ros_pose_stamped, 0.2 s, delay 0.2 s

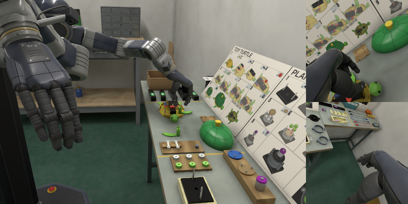R 494 -316 245, 0 0 -100, 89 -45 0, 96, tips 15 -12 123, 21 106 124, 4 106 125, -13 107 122, -28 104 102. L 602 248 81, -1 0 -100, -90 -44 0, 11, tips 15 -28 124, 15 -66 126, 7 -44 74, -10 -40 66, -22 -39 60. Camera 755 -599 436, -28 88 -38, 95 32 3
right_pose: {position: {x: 0.4939, y: -0.3160, z: 0.2451}, orientation: {x: 0.852, y: 0.523, z: -0.001, w: 0.000}}
right_gripper: {position: 0.0960}
right_thumb: {thumb_x: 0.0150, thumb_y: -0.0120, thumb_z: 0.1231}
right_index: {index_x: 0.0211, index_y: 0.1056, index_z: 0.1242}
right_middle: {middle_x: 0.0040, middle_y: 0.1063, middle_z: 0.1253}
right_ring: {ring_x: -0.0125, ring_y: 0.1067, ring_z: 0.1216}
right_little: {little_x: -0.0281, little_y: 0.1044, little_z: 0.1022}
left_pose: {position: {x: 0.6018, y: 0.2476, z: 0.0815}, orientation: {x: 0.850, y: -0.527, z: -0.003, w: 0.000}}
left_gripper: {position: 0.0114}
left_thumb: {thumb_x: 0.0153, thumb_y: -0.0284, thumb_z: 0.1244}
left_index: {index_x: 0.0153, index_y: -0.0659, index_z: 0.1259}
left_middle: {middle_x: 0.0066, middle_y: -0.0436, middle_z: 0.0738}
left_ring: {ring_x: -0.0095, ring_y: -0.0400, ring_z: 0.0656}
left_little: {little_x: -0.0217, little_y: -0.0392, little_z: 0.0596}

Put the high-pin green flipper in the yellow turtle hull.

right_pose: {position: {x: 0.4937, y: -0.3157, z: 0.2448}, orientation: {x: 0.852, y: 0.523, z: -0.001, w: 0.000}}
left_pose: {position: {x: 0.6172, y: 0.1753, z: 0.0805}, orientation: {x: 0.710, y: -0.704, z: 0.001, w: 0.000}}
left_gripper: {position: 0.0116}
left_thumb: {thumb_x: 0.0154, thumb_y: -0.0281, thumb_z: 0.1244}
left_index: {index_x: 0.0152, index_y: -0.0659, index_z: 0.1259}
left_middle: {middle_x: 0.0066, middle_y: -0.0434, middle_z: 0.0735}
left_ring: {ring_x: -0.0095, ring_y: -0.0399, ring_z: 0.0653}
left_little: {little_x: -0.0214, little_y: -0.0391, little_z: 0.0590}
